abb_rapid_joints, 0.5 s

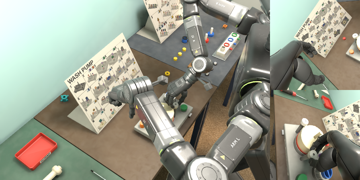R joints 103 13 -132 136 25 -61 112, 281 1 949, 0 1 -100, 80 60 0, 18, tips 14 28 124, 23 61 125, 6 61 125, -10 42 56, -22 42 51. L joints 111 72 -101 118 96 -58 6, 421 250 1143, 1 0 -100, -77 64 0, 62, tips 15 -8 124, 24 -85 125, 7 -85 125, -10 -41 66, -22 -39 60. Torso joints 387. Base. Camera 170 861 1927, 23 -65 -72, -94 -34 1
T_ROB_R: MoveAbsJ [102.8,13.4,-132.2,135.9,25.2,-60.7,112.3], vmax, fine, tool0;
T_ROB_R: g_MoveTo 17.6;
T_ROB_R: Set_thumb [13.7,28.5,123.8];
T_ROB_R: Set_index [23.5,61.4,125.4];
T_ROB_R: Set_middle [5.9,60.8,124.8];
T_ROB_R: Set_ring [-10.0,42.0,56.1];
T_ROB_R: Set_little [-22.0,42.1,50.6];
T_ROB_L: MoveAbsJ [111.2,72.0,-100.8,117.6,95.7,-58.3,6.5], vmax, fine, tool0;
T_ROB_L: g_MoveTo 62.1;
T_ROB_L: Set_thumb [15.1,-8.0,124.5];
T_ROB_L: Set_index [23.8,-85.4,125.0];
T_ROB_L: Set_middle [6.7,-84.9,124.9];
T_ROB_L: Set_ring [-10.1,-40.5,66.2];
T_ROB_L: Set_little [-21.5,-39.1,59.5];
Set_torso [386.7];
Set_base [0.0,0.0,0.0];

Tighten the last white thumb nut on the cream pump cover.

T_ROB_R: MoveAbsJ [85.4,1.5,-113.0,125.2,54.6,-106.4,150.6], vmax, fine, tool0;
T_ROB_R: g_MoveTo 2.9;
T_ROB_R: Set_thumb [18.0,39.6,121.1];
T_ROB_R: Set_index [22.6,56.0,123.5];
T_ROB_R: Set_middle [5.8,57.5,122.8];
T_ROB_R: Set_ring [-10.2,42.1,56.0];
T_ROB_R: Set_little [-21.3,41.3,50.9];
T_ROB_L: MoveAbsJ [111.2,71.9,-100.8,117.6,95.8,-58.4,6.5], vmax, fine, tool0;
T_ROB_L: g_MoveTo 62.4;
T_ROB_L: Set_thumb [15.2,-8.2,124.4];
T_ROB_L: Set_index [23.7,-85.6,125.0];
T_ROB_L: Set_middle [6.7,-85.1,124.9];
T_ROB_L: Set_ring [-10.2,-40.5,66.3];
T_ROB_L: Set_little [-21.3,-39.1,59.5];
Set_torso [385.7];
Set_base [0.1,0.1,0.0];
